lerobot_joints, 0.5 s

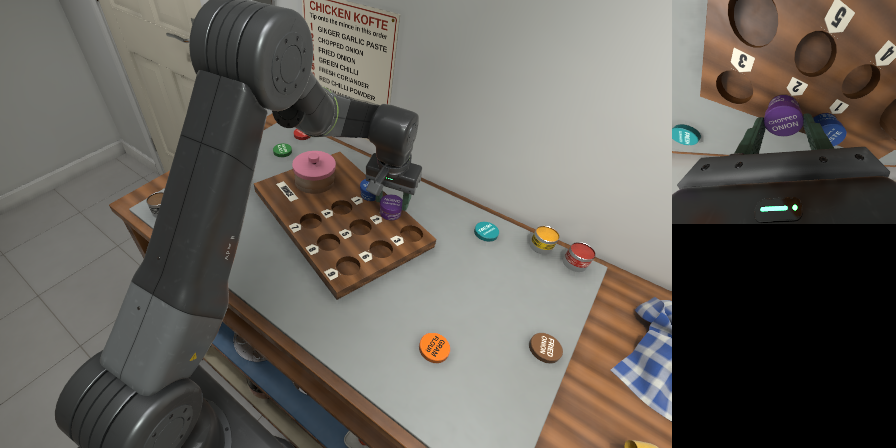R joints -8 50 70 1 48 -5, 696 29 83, 21 5 -98, -22 98 0, 54. Torso joints 493. Base. Camera 79 -293 701, 55 44 -71, 63 -78 0
{"j1.pos": -8.2, "j2.pos": 50.2, "j3.pos": 69.8, "j4.pos": 1.2, "j5.pos": 47.6, "j6.pos": -5.3, "grip.pos": 50, "t1.pos": 492.7, "forward.pos": 0.0, "left.pos": 0.0, "turn_left.pos": 0.0}

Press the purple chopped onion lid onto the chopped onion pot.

{"j1.pos": -8.2, "j2.pos": 50.8, "j3.pos": 69.9, "j4.pos": 1.3, "j5.pos": 46.8, "j6.pos": -5.3, "grip.pos": 39, "t1.pos": 492.4, "forward.pos": 0.1, "left.pos": -0.1, "turn_left.pos": 0.0}
